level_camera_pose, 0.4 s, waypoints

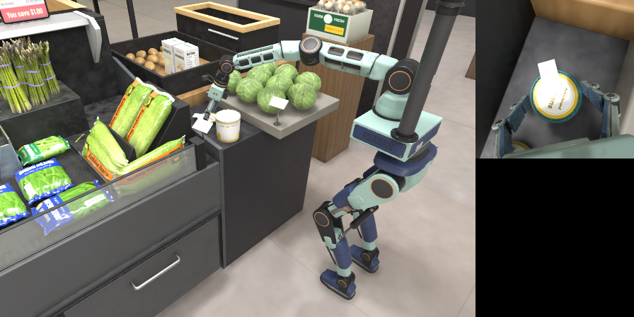R -137 765 1410, -33 94 8, 23 0 97, 115. Camera 1584, 0 58 81, 100 0 0
R466691603467594508523500597115

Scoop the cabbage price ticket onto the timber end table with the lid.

R466693603467594508523500597130
